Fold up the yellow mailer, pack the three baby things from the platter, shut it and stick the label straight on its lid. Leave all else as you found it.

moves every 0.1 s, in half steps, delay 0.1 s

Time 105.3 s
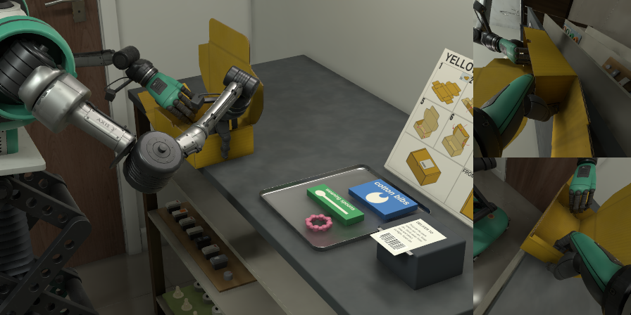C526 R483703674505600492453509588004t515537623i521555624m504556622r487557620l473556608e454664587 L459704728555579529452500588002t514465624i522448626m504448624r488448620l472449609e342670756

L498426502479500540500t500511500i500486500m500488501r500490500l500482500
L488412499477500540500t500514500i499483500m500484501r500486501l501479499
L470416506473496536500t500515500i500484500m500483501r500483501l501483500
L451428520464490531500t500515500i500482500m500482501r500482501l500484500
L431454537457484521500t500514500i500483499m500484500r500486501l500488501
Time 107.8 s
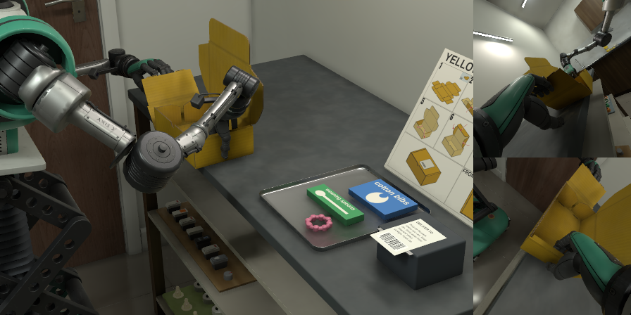C526 R483703674505600492453510588004t514537623i520555624m504556622r488556620l473556608e454664587 L440694750554557438463582543063t515492625i521414625m504415625r487414621l473411609e340679745

L529478464487520489500
L518486479
hold
hold
hold
hold
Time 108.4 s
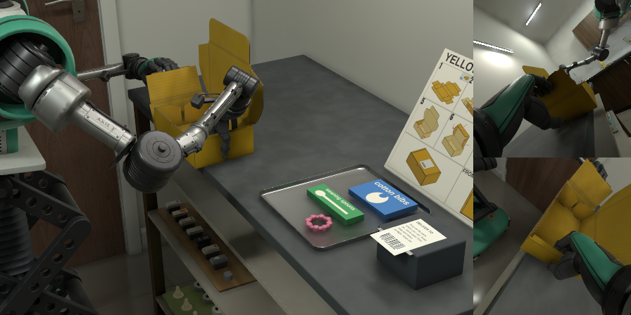C526 R483703674505600492453510588004t514537623i520555624m504556622r488556620l473556608e454664587 L445691743550549428472587540063t515492625i521414625m504415625r487414621l473411609e349680744

L513500483498510500500
L524498468498516500500
L531498458500516500500
L527498458502512502500
Ri500489496m501492496r500496498 L525494458506506504500
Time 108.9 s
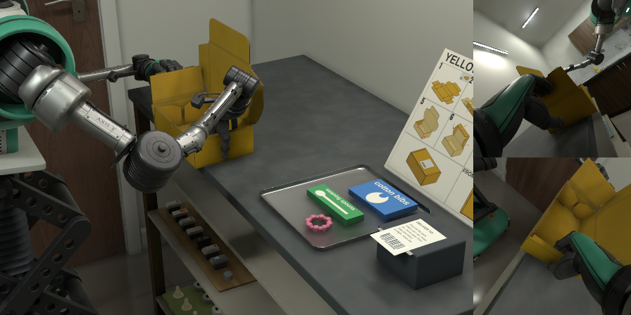C526 R483703674505600492453510588004t514537623i520555624m504556622r488556620l473556608e454664587 L449690736543548424476588542063t515492625i521414625m504414625r487414621l473411609e355680744

L525492458508502505500
L523494460513500507500
L523498462517498509500i500499501
L519502464521498510500
L518504469523500512500m500497501e495490516
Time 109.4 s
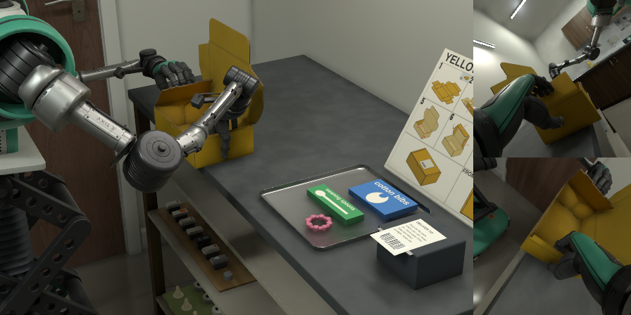C526 R483703674505600492453510588004t514537623i521555624m505555622r488556620l473556608e454664587 L454689727539558429472581551062t515492625i521414626m504416624r487414621l473411609e357681743

L514508477525500512500
L511510485525500514500
L507512487525500514500m499499501
L507512489525500514500
Ri500490496 L507516489525498512500i500500499
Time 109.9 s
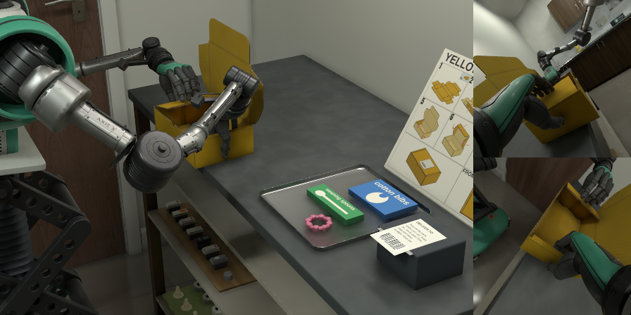C526 R483703674505600492453510588004t514537623i521555624m505556622r488556620l473556608e454664587 L456692722531576443464565567064t515492625i521414626m504413626r487414621l473411609e357678747

L507516491523498512500
L504512496515500507500
hold
Lm501501500
Ri499491497
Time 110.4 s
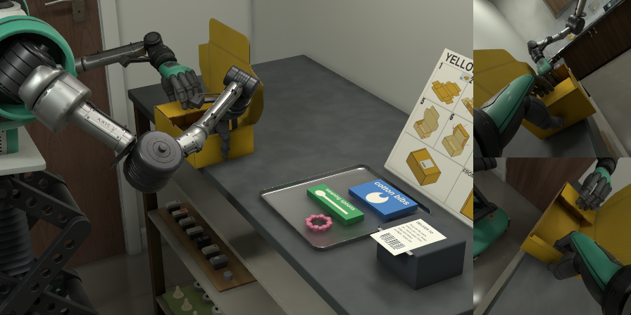C526 R483703674505600492453510588004t515537623i522555624m505555622r488556620l473556608e454664587 L457694721526584453460553574064t515492625i521414625m504412626r487414621l473411609e357675750

L502502502502500502500t500498499i500501500m501500499r500503500l500504500
L500504504504500504500t500493499r500505500l500506500
L499508508508500505500t500498500i500503501m500501500r500505500
R500512500 L499510508513500507500t500496500i500506500m500503500
L498510506515500507500t500495500i500507500m500504500r500502500l500501500
L500512502517500509500i500506500m500504500r500503500l500502500
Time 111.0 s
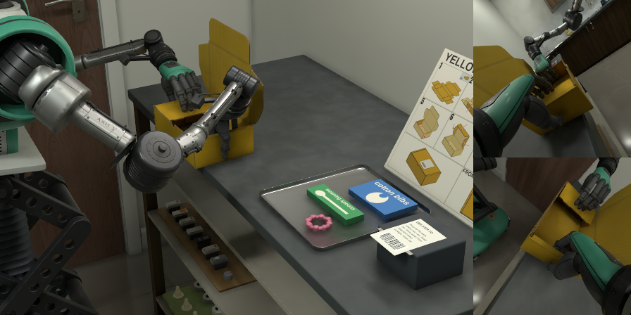C526 R483703674505600492453510588004t515537623i521556624m505556622r488556620l473556608e454664587 L456696723522588459458547578057t515487624i521416625m504414625r488419621l473417609e358674751

L502514500517500509500t500495500i500507500m500504500r500504500l500503500
L504514500517500509500i500507500m500504500r500501500l500504500
L502514500517500509500t500496500i500507500m500504500r500501500l500504500
L502514500517498511500t500496500i500507500m500504500l500503500
L504512498519500511500t500496500i500506500m500504500l500503500
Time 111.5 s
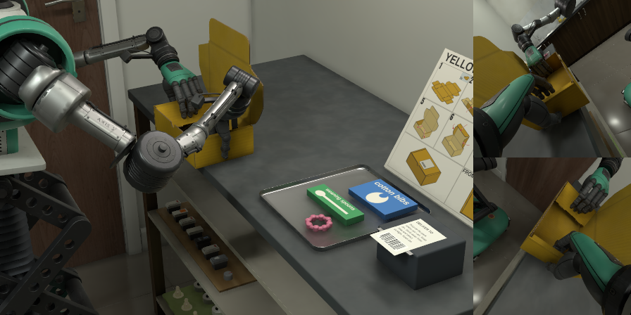C526 R483703674505600492453510588004t515537623i521556624m505556622r488556620l473556608e454664587 L456699723515595472455532583045t515480624i521421625m504420625r488421621l473423609e359672753

L504512500519500511500t500496499i500506499m500504499r500501500l500503500
L502512500519500509500t500496499i500506499m500504499l500504500
L502514500519500509500m500503500
L502510500517500509500t500497500i500504500r500501500l500502500
L502508500510500505500t500496500i500505500m500502500l500502500
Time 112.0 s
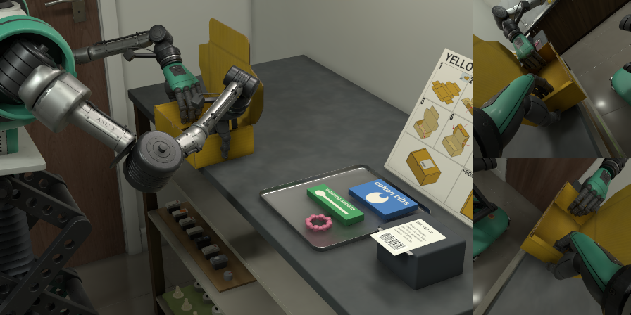C526 R483703674505600492453510588004t515537623i521556624m505556622r488556620l473556608e454664587 L456702723507599488453514587035t515476623i521427625m504425625r488422621l473427609e363670754

L502504500l500502500
Lt500498500m500502500l500502500
Lt500499500i500502500l500502500
Lt500497500
L500502502t501488497i499507499m500503499r500502500
L498504504t501487497
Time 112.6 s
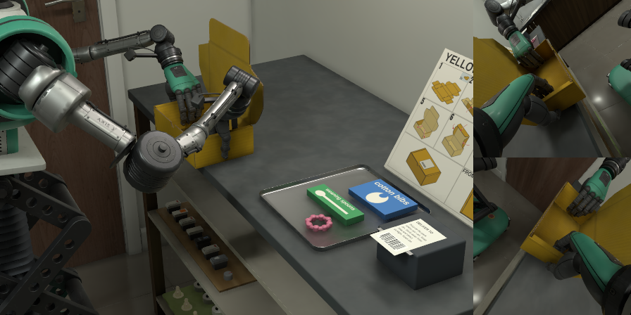C526 R483703674505600492453510588004t515537623i521556624m505556622r488556620l473556608e454664587 L456702723505599491452511587031t515475624i521429625m504428625r488423621l473431609e364669754

L498504506t501486496i500509498m500504499r500502500l500502500
L498502506t501487497i500509498m500504500r500502500
L498502504t502488497i500509498r500502500l500503500
L498502504t502487497i499511498m500504500r500502500
Rt504529486m500491495 L498502506500500502500t502486496i499512497m500505499r500503500l500502500
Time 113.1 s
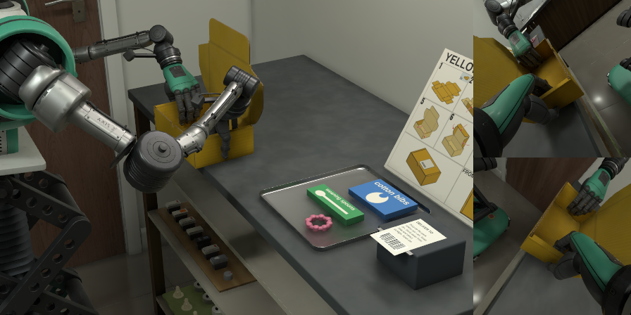C526 R483703674505600492453510588004t515537623i521556624m505556622r488556620l473556608e454664587 L455702724506599491452511587021t515468623i521432625m504431625r488426621l473433609e363669755

L497504508t502485495i499514496m500506498l500502500
L497504510t502485495i500516496m500508498r500503500
L497506510t502484494i500517495r500503499
L495506512t502483494m500509497r500503499
L495506512
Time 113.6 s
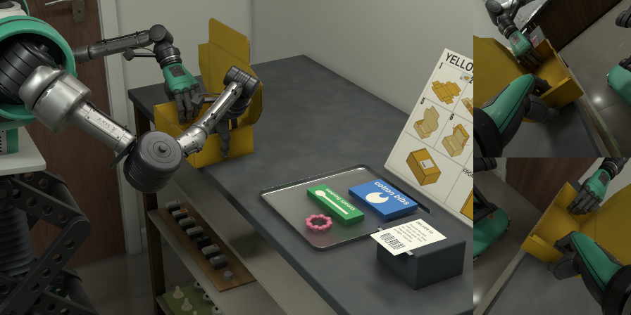C526 R482703674505600492453509588004t515537623i521556624m505556622r488556620l473556608e454664587 L455702725505599490453511587020t515466623i521432626m504431625r488431621l473435609e362669755

L495506512498500500500t502481493i499519494r500502500
L497504512494498496500
L497504510492498497500t503480492i499520493m501511496l500502500
L497502510492498497500t503480492i499521493r500503499
L499500510490500495500
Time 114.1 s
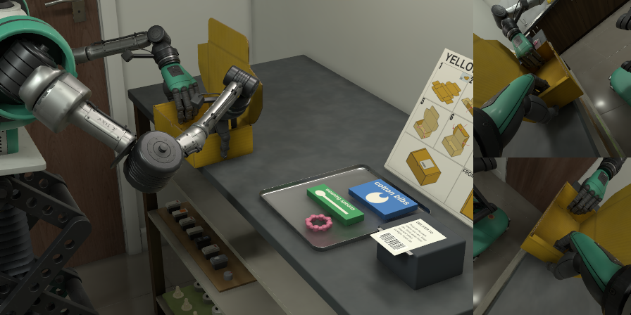C526 R482703674505600492453509588004t515538623i521556625m505556622r488556620l473556608e454664587 L454703726508599485453517587017t515464622i521433625m504432625r488432621l473434609e361669755

L499500508490500495500t503479491i500521493m500511496r500503500l500503499
L498498506490500495500t503479491l500503499
L500498504490498495500t503479491i499518494m500509497r500502500
L500496502490500495500t503479491i498515494m500505499r500503500l500501500
L500498502492500497500t503478490i499517494m500506499
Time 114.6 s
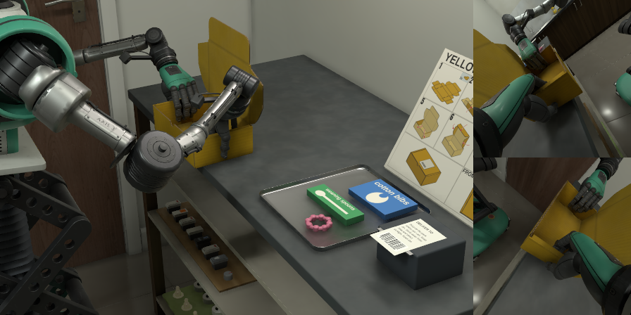C526 R482703674505600492453509588004t515537623i521556624m505556622r488556620l473556608e454664587 L454702727513596477454526585004t516459621i521441624m504440623r488436621l473436609e358671754

L502498502i500518493m500507498r500503500
Lt503477489i499519492m500508497r500503499
L502500500506498504500
L502502498513498507500
L504504498519500509500
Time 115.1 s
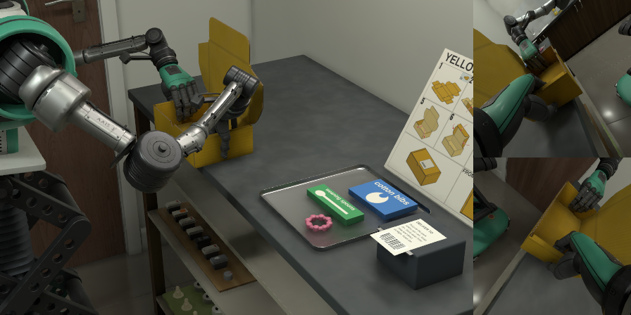C526 R482703674505600492453509588004t515538623i521556625m505556622r488556620l473556608e454664587 L454702727512597478454525585003t515459621i519441624m504440624r487439620l472436609e358671754

Rt503528487r501495497 L504506498521500510500t504476489i501519493m501509497l501502500
L504506498523500512500
L502508498523498512500
L502512498523498512500t504474488i500520492m500510496r500501500l500501500
Rr500496498 L502514498523500512500
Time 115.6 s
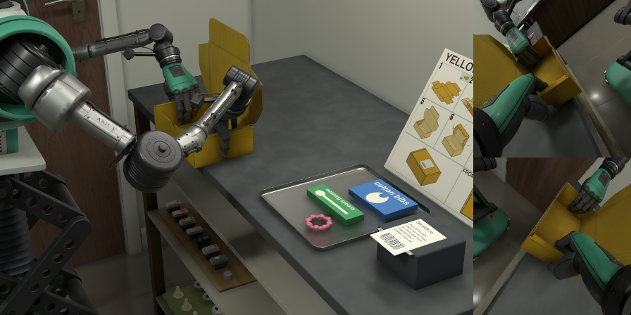C526 R482703674505600492453509588004t515538623i521556625m505556622r488556619l473556608e454664587 L454703727503600496452505588003t515460622i520442625m504441624r487439620l473438609e363668755

L502516498521500512500
L502518502517500509500t504473487i501519492r500502500l500501500
hold
L498518504504500504500
Li498517493m501508497r500502500l500501500
